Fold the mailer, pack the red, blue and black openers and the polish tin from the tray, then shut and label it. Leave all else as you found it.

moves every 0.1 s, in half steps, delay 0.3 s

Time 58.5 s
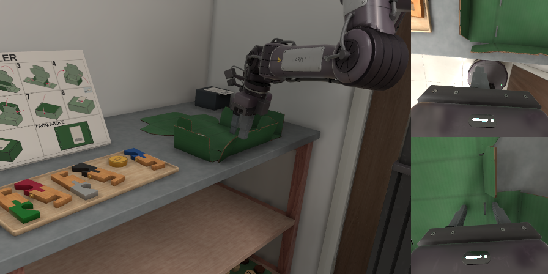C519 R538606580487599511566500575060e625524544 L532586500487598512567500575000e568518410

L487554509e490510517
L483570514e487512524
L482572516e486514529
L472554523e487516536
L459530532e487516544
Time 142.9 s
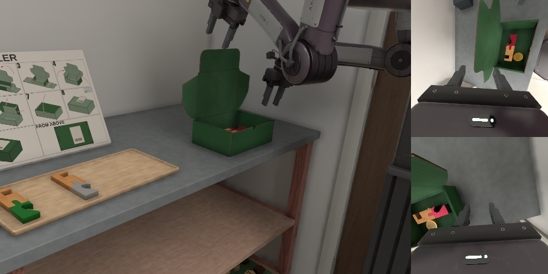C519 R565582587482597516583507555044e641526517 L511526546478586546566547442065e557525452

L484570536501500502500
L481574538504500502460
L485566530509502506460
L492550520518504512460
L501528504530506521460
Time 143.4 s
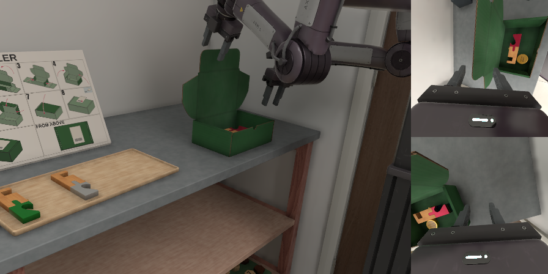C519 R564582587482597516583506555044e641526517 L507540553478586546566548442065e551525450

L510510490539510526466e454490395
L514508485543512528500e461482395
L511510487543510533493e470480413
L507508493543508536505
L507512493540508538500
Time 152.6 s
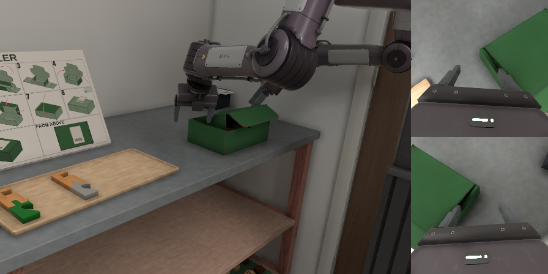C519 R548586587449586505508499600089e646524536 L497586531491586551599500516089e538522426

L508506504
hold
hold
R503502500 L501502494
R510500510 L491498484
R513498525500500500500 L483480466500498503500
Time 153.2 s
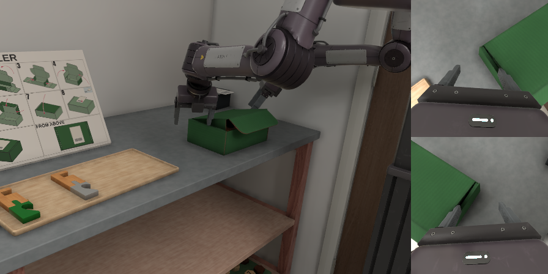C519 R548587587450587505508499600089e645524536 L497587532492587549599500516089e537522427

R510494537 L480462455499500506500
R507492527 L487470468499500506500e514502485
Le529510509
R501498502 L502496496500500500520e532512517
R483498517500498500500 L515470480497502510500e530502483
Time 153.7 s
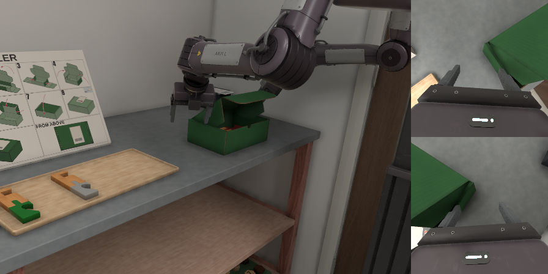C519 R550587592450587504507500600090e644524539 L494583526491587549599502516090e537521422

R457498536 L531436458495506523500e527490441
R437496545500498500500 L550420449492510530500
R430498543 L563420455490512534500
R426498538502498499500 L569436473486520532500
R428500530502496499500 L567454491481528526500
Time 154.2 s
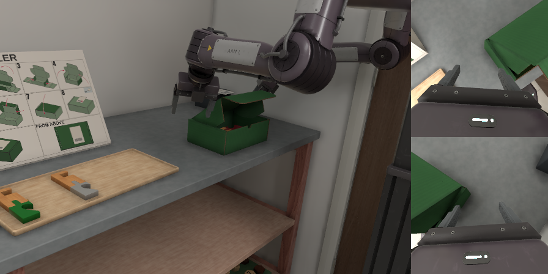C519 R545586597450586503507500600090e639523544 L496575520484586547598511514091e545522417

R432500505 L560474511475538520500
R436500477 L556488524473544517500
R441502452 L558492530471546518500
R445502436 L558492530470546517500
R450506430 L560496536471542511500
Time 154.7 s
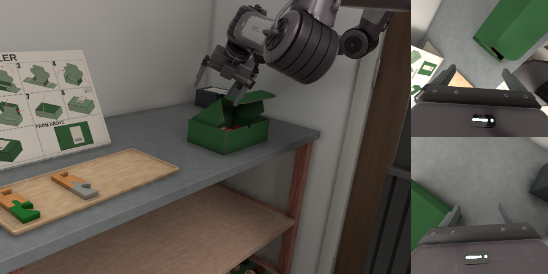C519 R523587604451587502504500600090e618518555 L515559516471588539591538483110e537516407

R458508432 L563502543472536505500
R472508447 L567512555474524494500
R483506466 L571522565475512486500
R492504481 L562520556481506484500e549510588
L544512540488502487500e527502555
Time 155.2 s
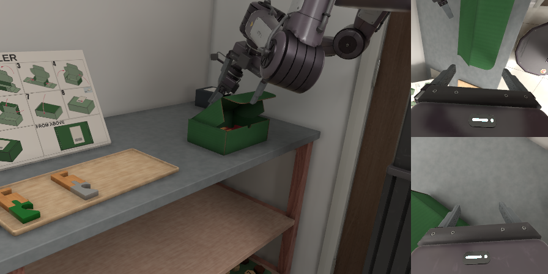C519 R510588589451587502504500600090e614519549 L529559525474593527573537443110e542523424

L523506518e511500529
L507502503e503498510
Le500498503
hold
hold
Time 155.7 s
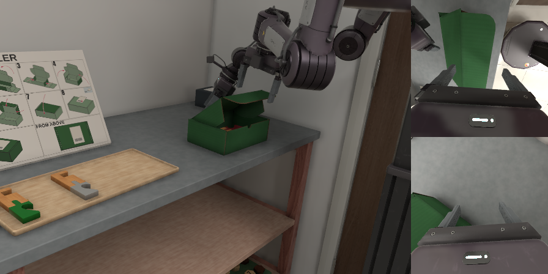C519 R508589585450587502504500600090e613519547 L543563538486598513572519434110e554526444

hold
hold
R503496498
hold
hold
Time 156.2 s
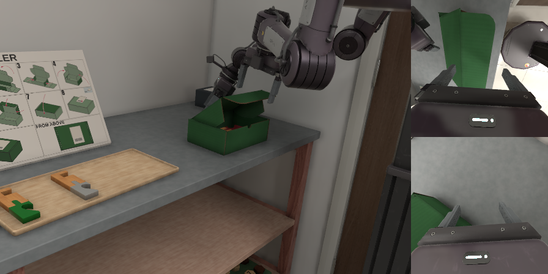C519 R507589585450587502504500600090e613519548 L542563537486598513572520434110e554526444

hold
R511502492 L495518503494500495500
R521506485 L491536509489500488500
R523506484 L491544511488500487500
R515502487 L493546510489500488500
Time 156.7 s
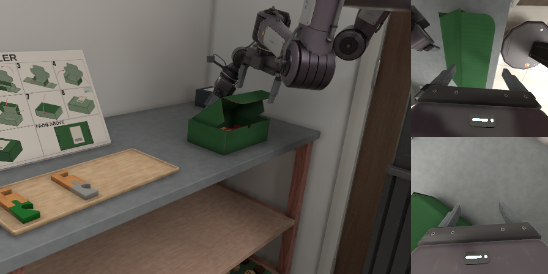C519 R508589585451587502504500600090e613519547 L542563537486598513572520434110e554526444

L493536507
R504500495500500500500 L492522503499500498500
L492514503
L489512505
L490510507506500505500
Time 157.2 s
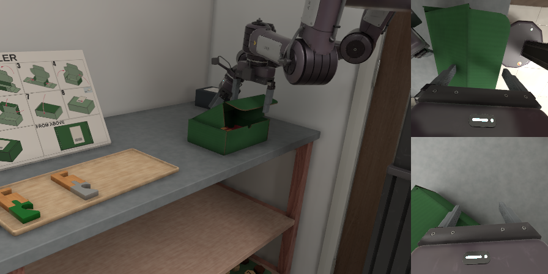C519 R512590582450587502504500600090e618521545 L540575541495600504574506433110e556525451

L490512507512500513497
L487514509514500517500
L485512510517500517489
L487510512520500520500
L487508512522500524480
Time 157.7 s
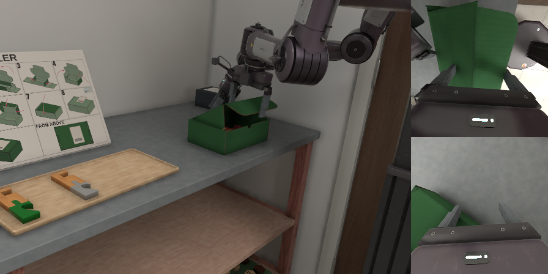C519 R512590582450587503505500600090e618521545 L538577542490599509573513433110e550525450

L488508511521500522500
L489516505514502517490
L482512513509502509500
L482514513
L489514508486500488500
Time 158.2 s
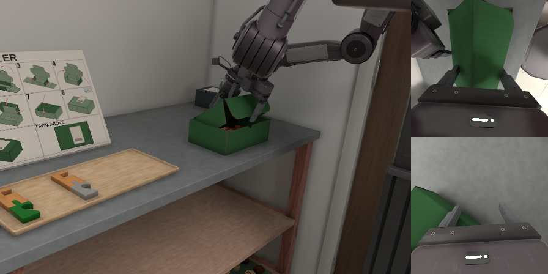C519 R512590582450587502504500600090e618521545 L534580546470592527568540439091e527519445

R500500497 L496516501475500476500
L502520496473500473500
L506528491473502473500
L506532491473502473500
L504526492477500475500
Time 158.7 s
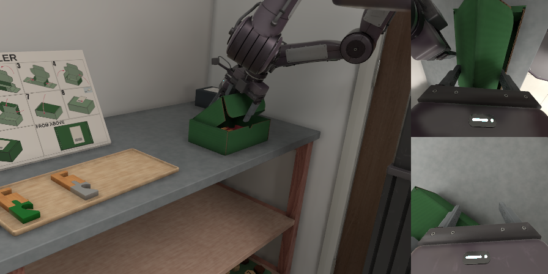C519 R512590582450587503505500600090e618521545 L530580550472592526569538438087e529520448

L504512492486500483500
L503508493
L501508494495500496500
L501506494
hold
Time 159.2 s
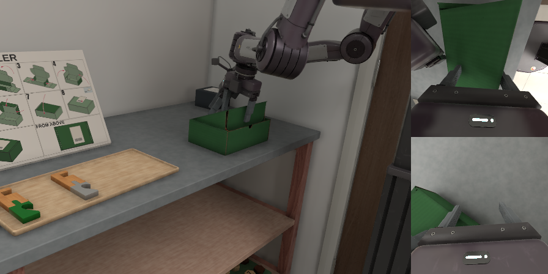C519 R512591582450587502504500600090e618521545 L531584549489599511573515433085e543523456

L502500499500500500500
hold
hold
hold
hold
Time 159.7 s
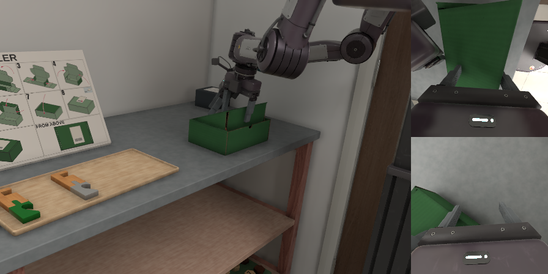C519 R512591582450587502504500600090e618521545 L531584549489599510573515433084e543523456

L512500489500500500526
L522502482501498502500
L529504475502498503500
L529506475
L519512482
R503496500500502500470 L510522490499500498500
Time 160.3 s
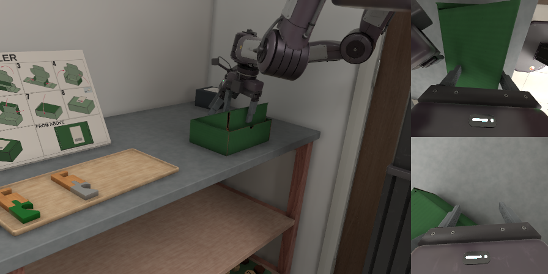C519 R512591582450587502504500600090e618521545 L533584548489599511573516434086e544523454

R508486511500508500500 L507530493
R518474522499516498500 L505528494498500497500
R537462520498534497500 L504524495
R556454516498550494500 L502516496
R573452509497562492500 L502508496
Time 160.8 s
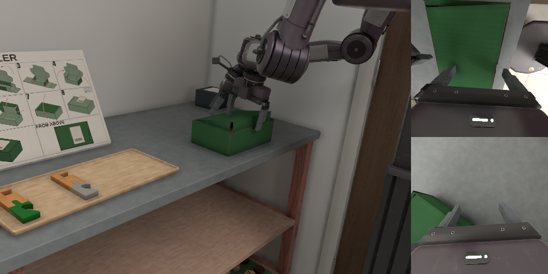C519 R513588583451587504509500600090e619522545 L537589544488599512573517434110e542524450

R581450506497568495468 L501502494
R581450511494566505500 L495480496504494502500
R580452522492560513500 L485456496511484505460
R576454534490554524500 L468436496518472504460
R572454542492550533500 L451430493521458502460
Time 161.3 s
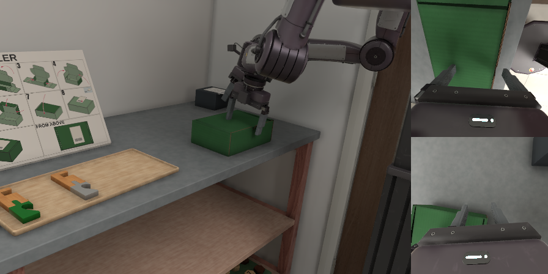C519 R528577587461589523552501585046e632525537 L537591544488599512573517434110e542524450

R573454546492548537500 L438430493523444498500
R571454550492548540500 L431432493524436493500
R564460555492546540500 L427434494526434491460
R550466560492542540496 L427434494526432491460
R522476568491538543500e452500485 L428436492526432491460
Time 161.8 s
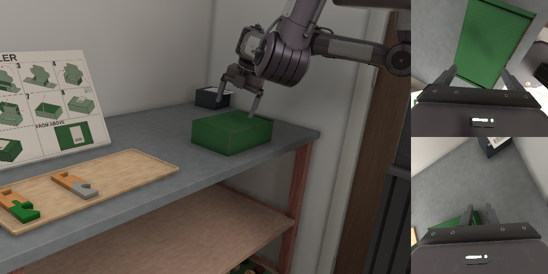C519 R549564597454582536584526548030e643526519 L527575543480595522590527465097e541524441

R493486576492534547500e469506525 L429436494526434491460
R473492586492530550500e463508544 L435440495523440494460
R462498591491528553500e446504548 L445446495520448493500
R455500589491528553500 L459460495514464495500
R454500587493526552500 L475476496509478499500
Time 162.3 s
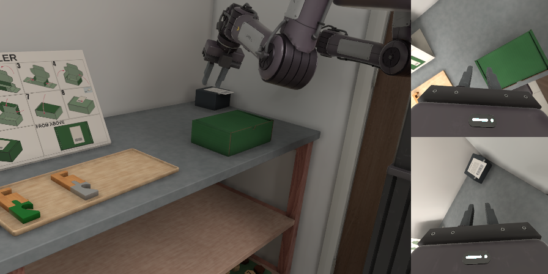C519 R558557617439561551574567509026e631526512 L505555541471591531591517538018e541524439

R457498580493524549500 L488488497504490499500
R461498572494522543500
R472498554497516530500
R485498533498510518500
R494498512499506508500
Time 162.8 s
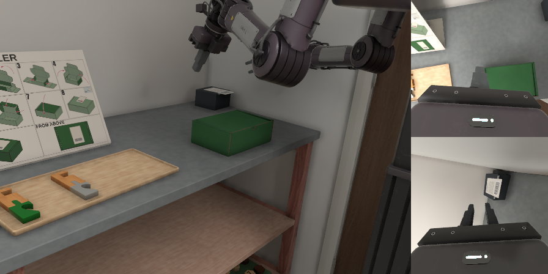C519 R545557642430533563534593488026e616524527 L496548541466589531579509560000e540524440

R498498501500502503500
hold
hold
hold
hold
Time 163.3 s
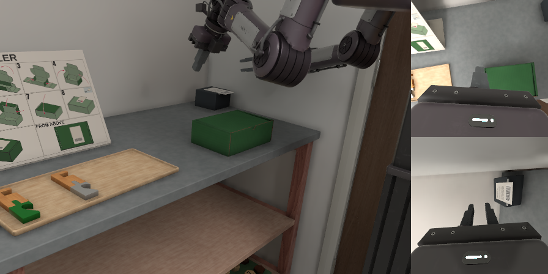C519 R542557648431525568520597485026e613523530 L497548541466589531579509560000e540524440

R499498496 L500498497
L502498496
hold
hold
hold
R500502497 L500502497
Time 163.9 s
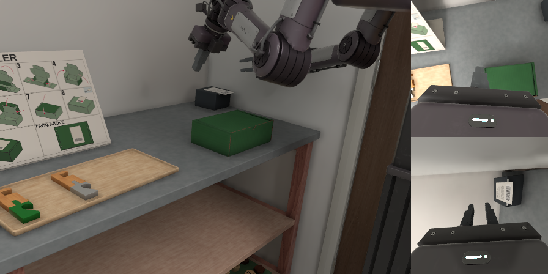C519 R542557648431526567521597485026e613523530 L497548540466589531579509560000e540524440

R500514497e498514504 L500514497e497514502
R502528499e498530504 L500528497e497530502
R502540499e498540504 L500540497e497540502
R499548498e500540507 L502548499e498542501
R500548497e500540507 L500548497e500540500
R502538499e498538504 L502542499e501540502
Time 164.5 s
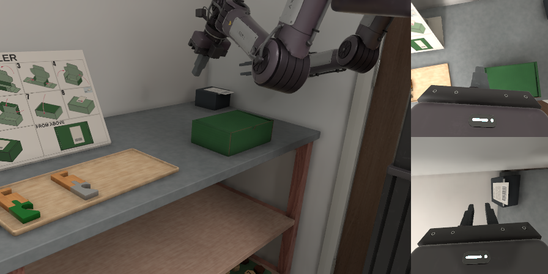C519 R542563648431526567521597485026e613529530 L497554540466589531579509560000e540529439

R503534498e498538504 L500536497e501540504
R500534497e500540503 L500534497e501540504
R500536497e500540503 L500536497e500540503
R502536499e498540504 L502538499e500540503
R502538499e498540504 L502540499e500540503
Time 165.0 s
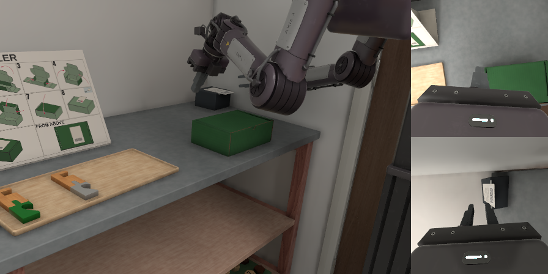C519 R542574648431526567521597485026e613537531 L497565540466589531579509560000e540538439

R500532497e497540502 L502532499e499540506
R500518497e497534500 L500520497e499534506
Le499516506
hold
hold
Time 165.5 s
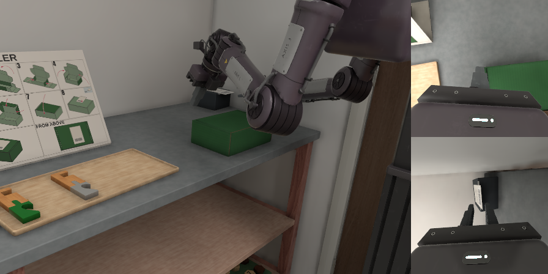C519 R542585648431526567521597485026e613549531 L497575540466589531579509560000e540549439

R502500499 L502500499
hold
R497502502
R486506515
R476510525501500502500
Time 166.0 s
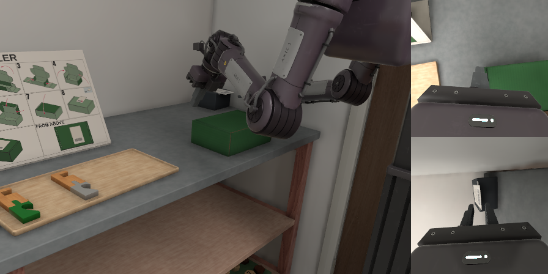C519 R542585648431526567521597485026e613550530 L497575540466589531579509560000e540551440

R471512531
R469512529503500500500
R473504527
R478500521
R485498513
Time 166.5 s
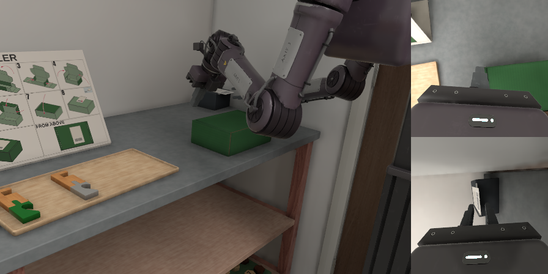C519 R536587654431524568520597485026e610549538 L497575540466589531579509560000e540551440

R490498507
R497498502
hold
hold
R500496497500500500474
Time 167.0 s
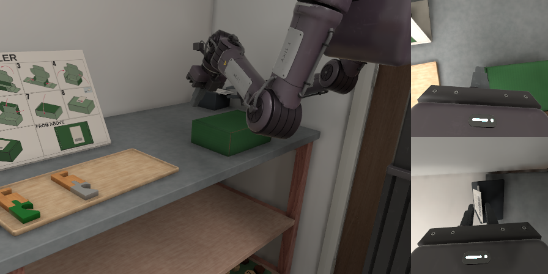C519 R531588659431524568520597486026e608545546 L497575540466589531579509560000e540551440

hold
R500498497
hold
hold
hold
hold
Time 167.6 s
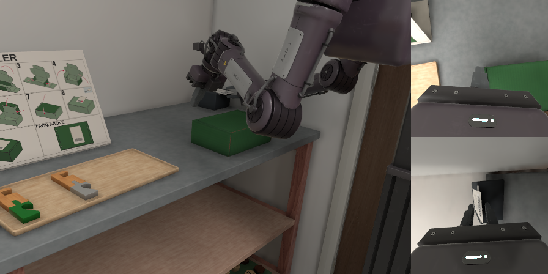C519 R531588659431524568520597486020e608545546 L497575540466589531579509560000e540551440

hold
hold
hold
hold
hold
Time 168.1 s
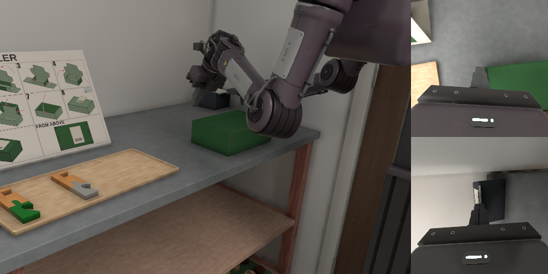C519 R531587659430523568519597487000e608545546 L497575540466589531579509560000e540551440

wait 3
Re507500507
Re517502510
R502504496
R504496495e512504499
R507482490
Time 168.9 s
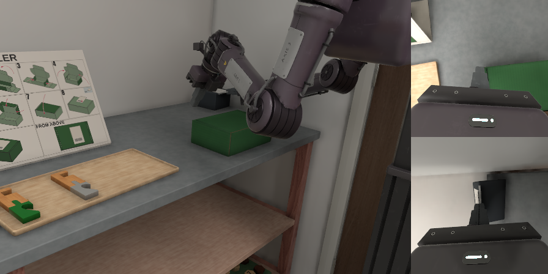C519 R531587659430523568519597487000e608545546 L497575540466589531579509560000e540551440

R516460481
R524446468500500500500
R528446453
R528458436500502500500
R529474420500504500500
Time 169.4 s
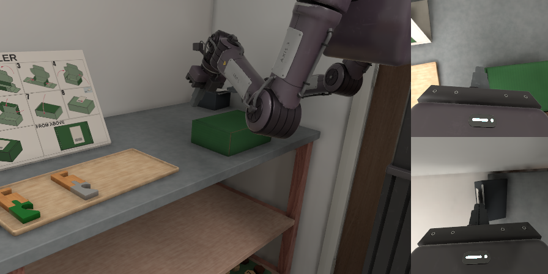C519 R533584658431524568520597486000e612548543 L496575541466589531579509560000e540551440

R530488407e545514416
R529494403501504502500e574512425
R529496400501504502500e581504432
R529496400501504502500e575494434
R528496401502504499500e578488441
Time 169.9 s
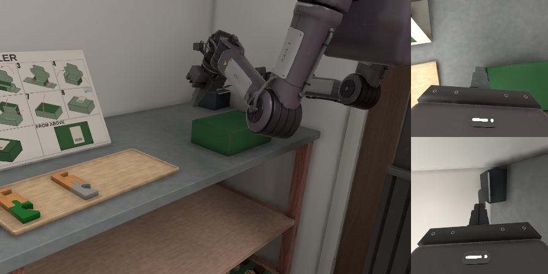C519 R540574639432525569520597485000e619552521 L496575540466589531579509560000e540551440

R528496401502504499500e575482444
R528496401500504500500e572478446
R528496401e561470444
R528498401501504502500e560466450
R524498404501504502500e561464461
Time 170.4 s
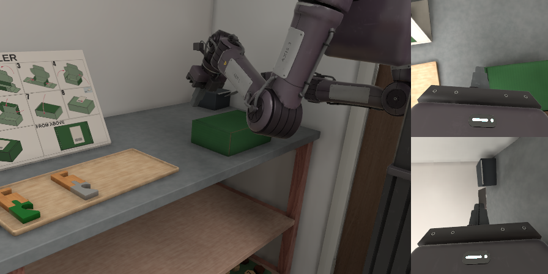C519 R548573612435524572519597485000e641550502 L497575540466589531579509560000e540551440

R517498404e552464465
R501500406500502500500e528470463
R484502408e514482478
R465504410e504496495
R453506411e490504503
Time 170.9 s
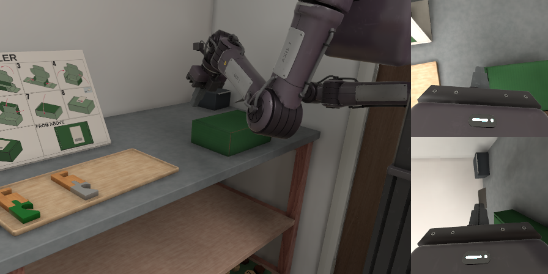C519 R555573585437524574518597484000e658540489 L497575540466589531579509560000e540551440

R451506417e484514512
R455504424e481520521
R468504442e481516514
R482502464e484510509
R491500484e490506507
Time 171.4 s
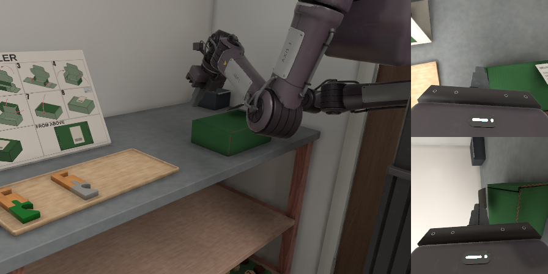C519 R545574560438524574518597484000e659539487 L496575540466589531579509560000e540551440

Re495504503
R502500499
hold
L506498501
R503508498 L519500513499498498500
